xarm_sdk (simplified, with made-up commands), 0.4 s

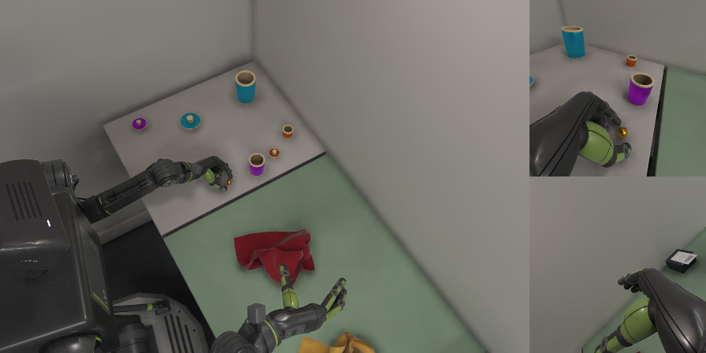R 510 -177 1210, 52 79 -33, 83 -56 -5, 96, tips 15 -12 123, 21 106 124, 4 106 125, -13 107 122, -28 104 102. L 464 308 815, 52 -40 -75, -62 -79 0, 19, tips 15 -23 125, 15 -70 125, 6 -44 75, -10 -40 66, -21 -39 60. Base. Camera 303 -426 2118, 19 47 -86, 94 -33 2
right.set_servo_cartesian([509.9, -177.2, 1210.4, -171.0, -70.6, 47.2])
right.set_gripper_position(850)
right.move_thumb(14.9, -12.0, 123.1)
right.move_index(21.1, 105.6, 124.2)
right.move_middle(3.9, 106.3, 125.3)
right.move_ring(-12.5, 106.7, 121.6)
right.move_little(-28.1, 104.4, 102.2)
left.set_servo_cartesian([463.9, 307.8, 814.7, -179.9, -41.1, -38.1])
left.set_gripper_position(167)
left.move_thumb(14.9, -23.0, 124.7)
left.move_index(15.3, -70.1, 125.2)
left.move_middle(6.3, -43.7, 74.5)
left.move_ring(-10.2, -40.2, 66.4)
left.move_little(-21.1, -38.9, 59.9)
base.move(0.0, 0.0, 0.0)

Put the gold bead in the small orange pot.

right.set_servo_cartesian([509.9, -177.2, 1210.4, -171.1, -70.6, 47.4])
left.set_servo_cartesian([464.3, 307.3, 816.7, -179.9, -41.0, -38.1])
left.set_gripper_position(87)
left.move_thumb(15.2, -30.1, 124.7)
left.move_index(15.3, -66.1, 125.2)
left.move_middle(6.3, -43.7, 74.6)
left.move_ring(-10.3, -40.6, 66.6)
left.move_little(-21.6, -38.6, 59.8)
base.move(0.0, -0.1, 0.0)
